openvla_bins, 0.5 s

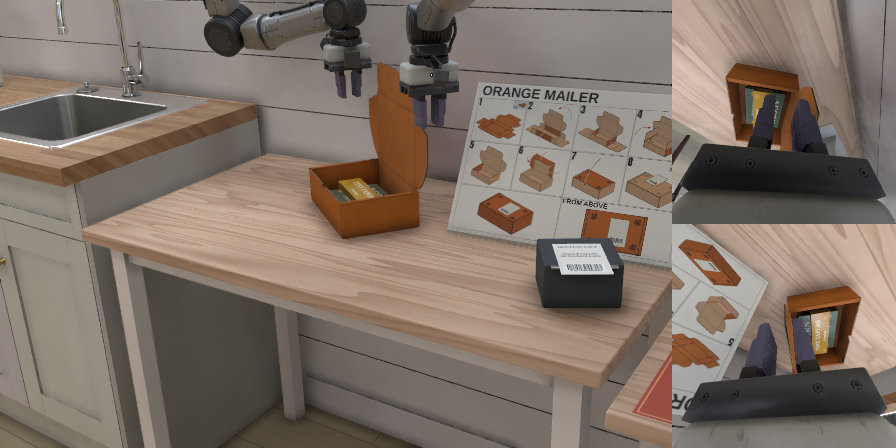R 170 -192 1504, 4 93 36, -96 14 -25, 22. L 29 -295 1827, 6 94 33, 96 -14 24, 22. Base. Camera 1395, -6 -93 -36

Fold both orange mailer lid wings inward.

128 128 128 128 128 128 60 154 116 132 134 127 130 59 128 128 128
